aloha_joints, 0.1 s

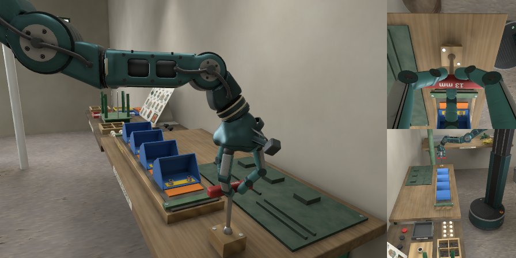R joints 53 45 45 -9 -51 -165, 427 -488 995, 0 0 -100, -43 90 0, 20, tips 0 -16 150, 13 7 150, -20 12 153. Torso joints 841. Base. Camera -28 -624 1242, 86 44 -26, 47 -88 4
[0.931, 0.792, 0.780, -0.160, -0.891, -2.888, 0.13, 0.000, -0.016, 0.150, 0.013, 0.007, 0.150, -0.020, 0.012, 0.153, 0.841, 0.000, 0.000, 0.000]

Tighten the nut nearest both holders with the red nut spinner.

[0.930, 0.789, 0.800, -0.159, -0.906, -2.890, 0.03, 0.000, -0.010, 0.147, 0.003, 0.002, 0.144, -0.003, 0.002, 0.144, 0.841, 0.000, 0.000, 0.000]
